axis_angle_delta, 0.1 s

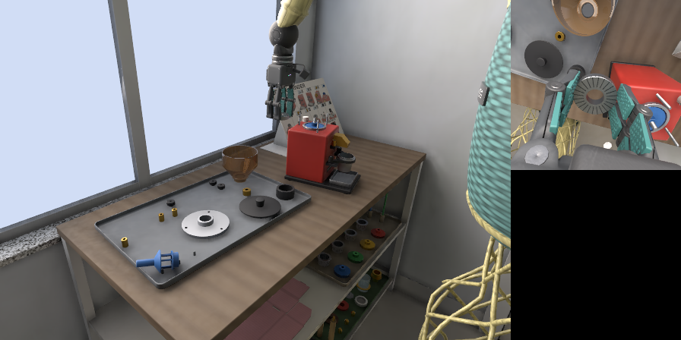R 673 -376 1043, 0 0 -100, -26 -97 0, 53. Base. Camera 301 628 1327, 38 -83 -42, -91 -42 1

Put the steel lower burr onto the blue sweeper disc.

position: -3.1 -4.2 1.6; rotation: -0.15 0.28 -0.95 1.6; gripper: 4.3
base: 0.0 0.0 0.0
